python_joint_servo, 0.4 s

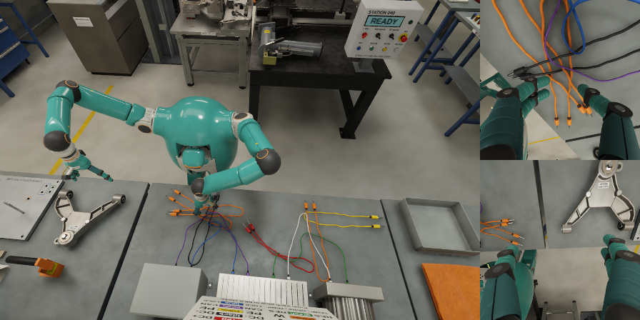R joints 5 127 19 107 -52 90 -63, 346 -380 1146, -1 -1 -100, 0 -100 1, 126, tips 0 -75 146, 12 74 147, -12 74 147. L joints 118 50 -107 121 -74 56 53, 339 68 927, -9 -6 -99, 85 -52 -5, 42, tips 0 36 146, 12 -23 147, -12 -24 147. Torso joints 473. Base. Camera 815 285 1972, -59 -5 -80, -8 100 0
right.servo_j([0.090, 2.221, 0.340, 1.873, -0.902, 1.564, -1.101])
right.gripper.move(0.126)
right.move_thumb(0.000, -0.075, 0.146)
right.move_index(0.012, 0.074, 0.147)
right.move_middle(-0.012, 0.074, 0.147)
left.servo_j([2.054, 0.871, -1.866, 2.108, -1.285, 0.984, 0.927])
left.gripper.move(0.042)
left.move_thumb(0.000, 0.036, 0.146)
left.move_index(0.012, -0.023, 0.147)
left.move_middle(-0.012, -0.024, 0.147)
torso.move(0.473)
base.move(0.000, 0.000, 0.000)

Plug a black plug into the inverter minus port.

right.servo_j([0.090, 2.222, 0.340, 1.872, -0.902, 1.564, -1.102])
left.servo_j([2.005, 0.912, -1.853, 2.303, -1.424, 1.024, 0.290])
left.gripper.move(0.023)
left.move_thumb(0.000, 0.023, 0.145)
left.move_index(0.012, -0.018, 0.146)
left.move_middle(-0.012, -0.018, 0.146)
